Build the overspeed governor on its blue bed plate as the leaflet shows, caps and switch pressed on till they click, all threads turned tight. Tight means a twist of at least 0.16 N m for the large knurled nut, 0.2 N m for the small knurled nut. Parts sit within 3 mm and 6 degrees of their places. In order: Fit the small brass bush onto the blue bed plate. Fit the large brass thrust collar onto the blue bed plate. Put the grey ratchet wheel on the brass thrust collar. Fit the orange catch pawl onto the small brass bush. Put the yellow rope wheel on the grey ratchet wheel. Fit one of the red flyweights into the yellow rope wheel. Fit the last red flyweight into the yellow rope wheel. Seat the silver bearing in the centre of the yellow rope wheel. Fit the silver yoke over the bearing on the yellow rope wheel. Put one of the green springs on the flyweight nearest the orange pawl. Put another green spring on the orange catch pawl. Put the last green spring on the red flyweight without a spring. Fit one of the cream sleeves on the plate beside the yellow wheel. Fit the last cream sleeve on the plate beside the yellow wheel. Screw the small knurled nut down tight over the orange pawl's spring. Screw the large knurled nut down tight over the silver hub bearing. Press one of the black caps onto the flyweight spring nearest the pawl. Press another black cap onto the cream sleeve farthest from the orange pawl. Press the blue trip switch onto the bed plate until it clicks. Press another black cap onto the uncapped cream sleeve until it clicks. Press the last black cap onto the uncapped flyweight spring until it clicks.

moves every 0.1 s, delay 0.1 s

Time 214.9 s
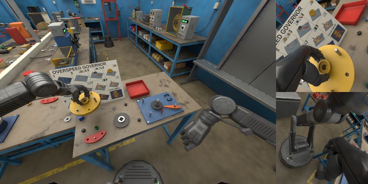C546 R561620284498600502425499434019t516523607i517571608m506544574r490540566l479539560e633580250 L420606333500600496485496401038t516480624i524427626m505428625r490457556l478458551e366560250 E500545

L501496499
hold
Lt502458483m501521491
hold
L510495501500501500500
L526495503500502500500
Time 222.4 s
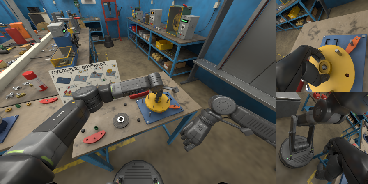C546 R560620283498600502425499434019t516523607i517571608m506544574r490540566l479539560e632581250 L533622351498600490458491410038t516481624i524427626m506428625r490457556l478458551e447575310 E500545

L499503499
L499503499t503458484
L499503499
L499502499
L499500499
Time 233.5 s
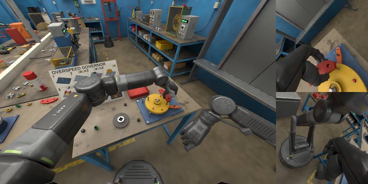C546 R560621284498600502425499434019t516523607i517571608m506544574r490540566l479539560e632581250 L548614352497599513407502464037t516480624i524431626m506426625r490458556l478458551e453565312 E500545

L499506498
L499505499
L499504499
L499505499
L499507499
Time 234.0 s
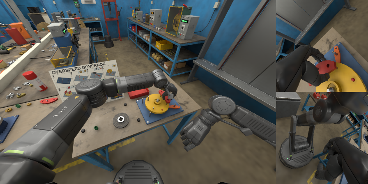C546 R560621284497600502425499434019t516523607i517571608m506544574r490540566l479539560e632581250 L548618352497599514406502465037t516480624i524431626m506426625r490458556l478458551e453568311 E500545

L499509499t503461486r499499500
L499510499
L499510499
L499509499
L499508499
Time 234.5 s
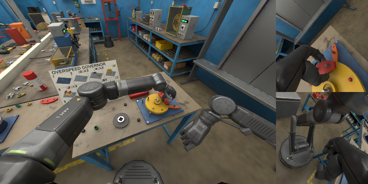C546 R560621284498600502425499434019t516523607i517571608m506544574r490540566l479539560e632581250 L549624352497599514406502465037t515480624i524431626m506426625r489457556l478458551e453571311 E500545

L499506499
L499503499
L499501499
hold
hold
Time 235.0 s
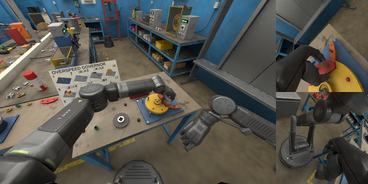C546 R560621284498600502425499434019t516523607i517571608m506544574r490540566l479539560e632581250 L549627352497599514406502465037t515480624i524431626m506426625r489457556l478458551e454573310 E500545

R506493503500509500500 Lt501479495i498511497m500510497
R514489506500519499500 Lt501500500i500501500m500501500
R518493507500523499500 Lt500501500i500499500m500499500
R516499506500520500500 Lt500501500i500499500m500498500
R509501504500513500500 Lt500501500i500498500m500498500
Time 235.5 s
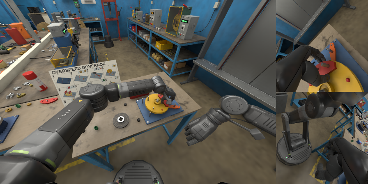C546 R566618286499600502411500453019t516523607i517571608m506544574r490540566l479539560e636570244 L549627352497599514406502465041t515483625i524429626m506424626r489457556l478458551e454573310 E500545

L498498500t500502500i500497500m500498500
L498494500t500507500i500491500m500493500r500502503l501502502
L499489499t500504500i500493500m500495500r501503504l501502503
L499483499t500502500m500498500r500502506l501502504
R499499499 L499478499t499500500i499499500m500502500l500501505e501486503
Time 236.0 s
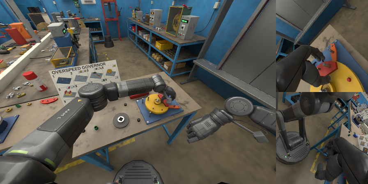C546 R568619287499600502408500461019t516523607i517571608m506544574r490540566l479539560e637562241 L549625352497599514406502465053t516487625i524421626m506418626r490460559l479460554e454572310 E500545

L499473498r500500503e500483503
L499470498r500500502l500500503e500482503
L499469499t500499500r500500502
L499471499r500500502l501500502
L499481499r500500502
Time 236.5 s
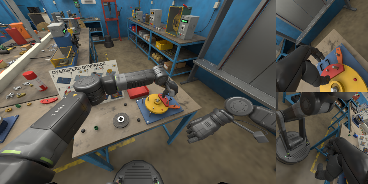C546 R568619287499600502408500460019t516523607i517571608m506544574r490540566l479539560e637562241 L548611352497599514406502465051t515486625i523420626m506420626r490460564l478461559e453564312 E500545

L499492499
L499498499
hold
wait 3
R499499498 L498498498
hold
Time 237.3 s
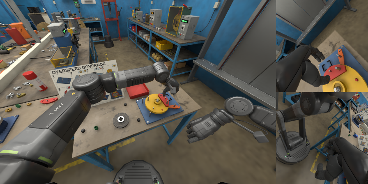C546 R568619287499600502408500460019t516523607i517571608m506544574r490540566l479539560e637562241 L548608352497599514406502465051t515486625i523420626m506420626r490460566l479461560e453562312 E500545

hold
hold
L499491499
L499483499
L499479499e502484501
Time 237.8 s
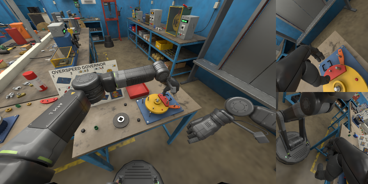C546 R568619287499600502408500460019t516523607i517571608m506544574r490540566l479539560e637561241 L548606351497599514406502465051t515486625i523420626m506420626r490460566l479461560e452562312 E500545

L499483499e502478501
L499489499
hold
hold
hold
B499502501
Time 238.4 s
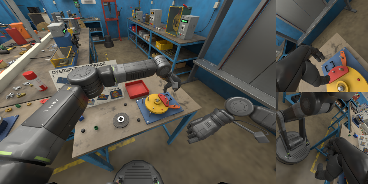C546 R568619287499600502408500460019t516523607i517571608m506544574r490540566l479539560e637561241 L548600351497599514406502465051t515486625i523420626m506420626r490460566l479461560e452555313 E500545

B496508505
L498498499 B492517510
B487527516
B482536521
B478544525
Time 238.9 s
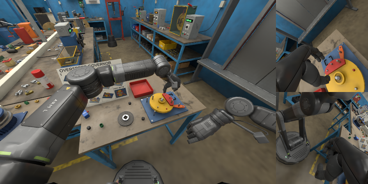C546 R566619286499600502408499460019t516523607i517571608m506544574r490540566l479539560e638562240 L547600351497599514406502465051t515486625i523420626m506420626r490460566l479461560e452555313 E500545

B475551529
B472556533
B470559535
B468562537
L499499498 B467563537
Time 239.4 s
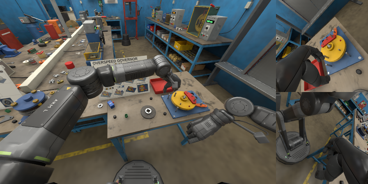C546 R567619286499600502408500460019t516523607i517571608m506544574r490540566l479539560e641561240 L548600351497599514406502465051t515486625i523420626m506420626r490460566l479461560e456555314 E500545

B468563537
R499499499 B469562536
B470559535
B472554532
B476547528
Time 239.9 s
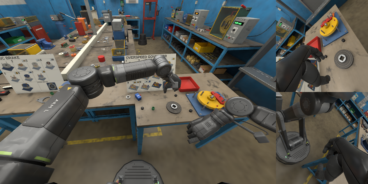C546 R568619287499600502408500460019t516523607i517571608m506544574r490540566l479539560e641561241 L549600351497599514406502465051t515486625i523420626m506420626r490460566l479461560e457555314 E500545

B480541524
B483534520
B488525514
B493515509
B498507504
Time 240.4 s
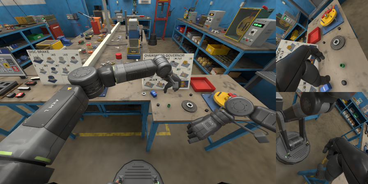C546 R568618287499600502408500460019t516523607i517571608m506544574r490540566l479539560e640561241 L549600352497599514406502465051t515486625i523420626m506420626r490460566l479461560e455555314 E500545

B503504503
B510507504
B517513508
B524519512
B530524515
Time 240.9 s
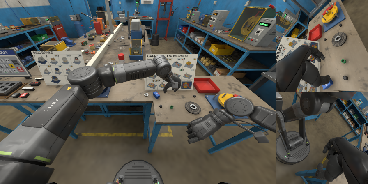C546 R567619287498600502408499461019t516523607i517571608m506544574r490540566l479539560e636562240 L548600352496599514406502466051t515486625i523420626m506420626r490460566l479461560e452555313 E500545

B536529518
B541533521
B546537524
B549540525
B552542527
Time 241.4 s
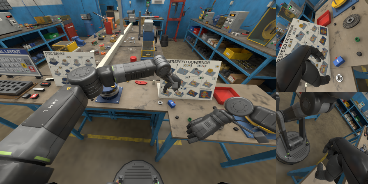C546 R567619287499600502408500460019t516523607i517571608m506544574r490540566l479539560e639562238 L548600351497599514406502465051t515486625i523420626m506420626r490460566l479461560e454555311 E500545

B555544528
B557546529
B558547529
B557547530
B557547530
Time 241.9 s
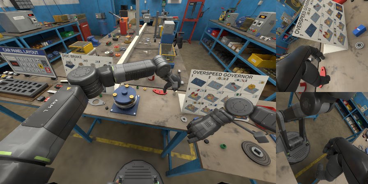C546 R567619287499600502408500460019t516523607i517571608m506544574r490540566l479539560e640562236 L548600351497599514406502465051t515486625i523420626m506420626r490460566l479461560e455555310 E500545

B555545528
B552542526
B549540525
B544536523
B540532521
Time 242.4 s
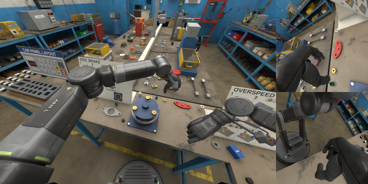C546 R568619286499600502408500460019t516523607i517571608m506544574r490540566l479539560e640561236 L549600351497599514406502465051t515486625i523420626m506420626r490460566l479461560e455555310 E500545

B535528518
B530523515
B524518512
B516513508
B510508505
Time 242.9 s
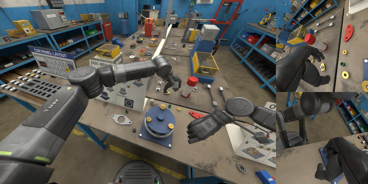C546 R568619286499600501408500460019t516523607i517571608m506544574r490540566l479539560e639561238 L549600351497599514406502465051t515486625i523420626m506420626r490460566l479461560e454555311 E500545

hold
hold
hold
hold
hold
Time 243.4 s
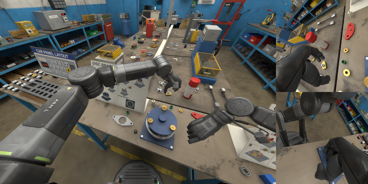C546 R568619287499600502408500460019t516523607i517571608m506544574r490540566l479539560e637561241 L549600351497599514406502466051t515486625i523420626m506420626r490460566l479461560e452555313 E500545

hold
hold
hold
hold
R499499499i500500501
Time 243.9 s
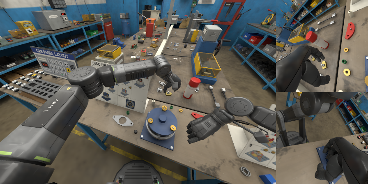C546 R568619287499600502408500460019t516523607i517571608m506544574r490540566l479539560e638562241 L548600351497599514406502465051t515486625i523420626m506420626r490460566l479461560e452555313 E500545

Rt501497506i500506508m499500508
Rt502485515i501518516m498508529
Rt501474516i502529514m499535546
Rt500470509i506526506m500560539
Rt498481502i506514500m501546521
